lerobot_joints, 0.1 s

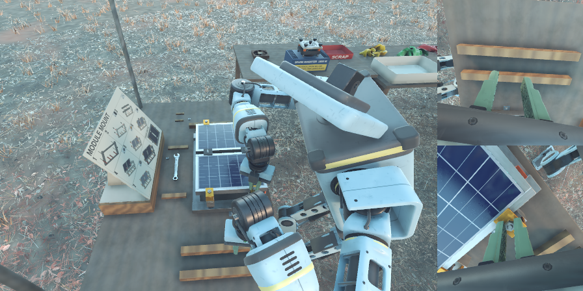R joints 124 2 -91 111 95 -88 -141, 327 68 929, -1 0 -100, -94 35 0, 13. L joints 98 73 -50 132 99 -108 -31, 365 331 989, 1 0 -100, 100 1 1, 34. Torso joints 387. Base. Camera 405 607 1643, 8 -72 -69, -99 -10 0
{"right_j1.pos": 123.5, "right_j2.pos": 1.6, "right_j3.pos": -90.7, "right_j4.pos": 110.8, "right_j5.pos": 95.0, "right_j6.pos": -87.7, "right_j7.pos": -140.8, "right_grip.pos": 11, "left_j1.pos": 97.6, "left_j2.pos": 73.0, "left_j3.pos": -50.1, "left_j4.pos": 132.1, "left_j5.pos": 98.7, "left_j6.pos": -108.2, "left_j7.pos": -31.3, "left_grip.pos": 31, "t1.pos": 387.4, "forward.pos": 0.0, "left.pos": 0.0, "turn_left.pos": 0.0}

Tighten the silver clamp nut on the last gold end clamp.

{"right_j1.pos": 123.6, "right_j2.pos": 1.8, "right_j3.pos": -90.9, "right_j4.pos": 110.9, "right_j5.pos": 95.0, "right_j6.pos": -87.3, "right_j7.pos": -117.7, "right_grip.pos": 6, "left_j1.pos": 97.6, "left_j2.pos": 73.0, "left_j3.pos": -50.2, "left_j4.pos": 132.1, "left_j5.pos": 98.7, "left_j6.pos": -108.2, "left_j7.pos": -31.3, "left_grip.pos": 31, "t1.pos": 387.3, "forward.pos": 0.1, "left.pos": -0.1, "turn_left.pos": 0.0}
